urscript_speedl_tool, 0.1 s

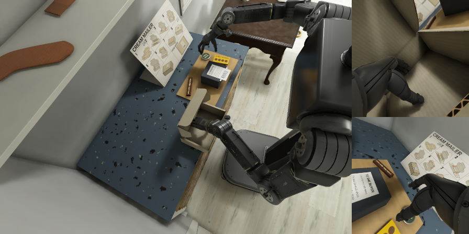R 73 833 772, -1 98 -18, -100 -2 -7, 72, tips 13 -4 105, 20 80 107, 5 82 105, -9 34 56, -18 33 50. L 9 939 357, -10 99 8, 80 13 -59, 70, tips 13 2 104, 17 -80 105, 3 -81 105, -11 -81 102, -23 -81 89. Base. Camera 1759, -13 91 40, 99 14 0

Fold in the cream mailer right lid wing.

speedl(in_tool([-0.109, 0.015, 0.133, -0.03, -0.13, -0.08]), a=5) # right
rq_move(27) # right
set_thumb([0.000, 0.000, 0.000]) # right
set_index([0.000, 0.000, 0.000]) # right
set_middle([0.000, 0.000, 0.000]) # right
set_ring([0.000, 0.000, 0.000]) # right
set_little([0.000, 0.000, 0.000]) # right
speedl(in_tool([-0.006, -0.096, 0.011, 0.00, 0.00, 0.00]), a=5) # left
rq_move(32) # left
set_thumb([0.000, 0.000, 0.000]) # left
set_index([0.000, 0.000, 0.000]) # left
set_middle([0.000, 0.000, 0.000]) # left
set_ring([0.000, 0.000, 0.000]) # left
set_little([0.000, 0.000, 0.000]) # left
set_base([0.000, 0.000, 0.00])
